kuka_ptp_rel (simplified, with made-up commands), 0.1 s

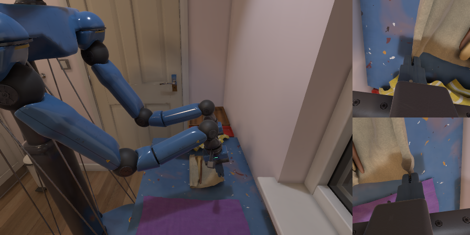R joints -21 28 79 -6 -93 -67, 622 -33 911, 26 -1 -96, 96 -5 26, 2. L joints -7 24 84 -1 -93 -85, 632 158 908, 26 -1 -96, -96 2 -26, 2. Torso joints 708. Base. Camera 494 -612 1504, -7 87 -48, 100 6 -5

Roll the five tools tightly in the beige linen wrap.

R: PTP_REL {A1 0.11, A2 0.88, A3 -2.71, A4 -0.06, A5 1.59, A6 0.04}
R: GRIP(3.9)
L: PTP_REL {A1 0.14, A2 0.68, A3 -2.35, A4 0.22, A5 1.61, A6 -0.69}
L: GRIP(3.5)
